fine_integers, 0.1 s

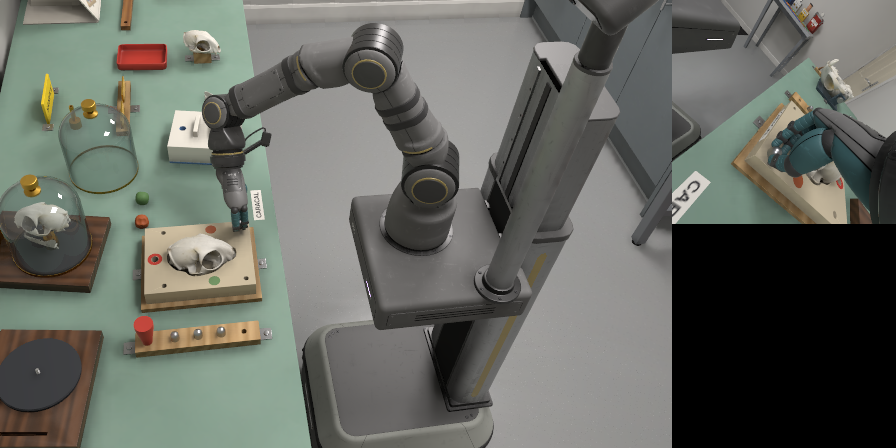R 413 -31 61, -1 0 -100, 0 100 0, 7, tips 13 27 104, 20 48 106, 5 46 104. Base. Camera 455 855 1079, -17 -64 -75, -98 17 8
41270,-3149,6088,-17,-31343,-36,723,1296,2721,10409,1997,4805,10563,473,4603,10441,0,0,0

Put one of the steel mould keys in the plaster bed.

41238,-3115,5657,-10,-31358,-25,0,1489,4318,9877,1751,3655,10087,463,4041,10154,13,16,0
